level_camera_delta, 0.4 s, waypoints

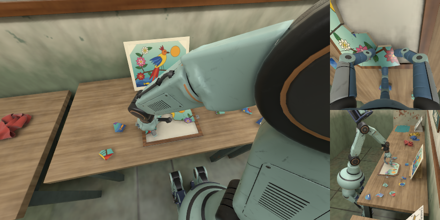R -76 533 267, -3 98 19, -52 15 -84, 48, tips 0 -32 146, 27 16 145, -28 16 145. Base. Head -10 55. Camera 561, 0 82 57, 100 0 0

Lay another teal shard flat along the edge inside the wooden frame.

R500500500499500499507t500496500i502502500m497502500 B500499500 E500500
